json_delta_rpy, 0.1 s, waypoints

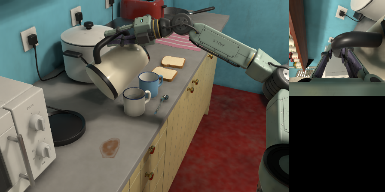R 832 -311 294, 93 26 -24, -15 -33 -93, 22. Camera 345 530 681, 33 -77 -54, -92 -40 2

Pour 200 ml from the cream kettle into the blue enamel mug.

{"arm": {"position": {"x": -3.4, "y": -4.0, "z": 2.3}, "rotation": {"roll": 1.4, "pitch": -1.3, "yaw": 0.0}, "grip": 0.00}}
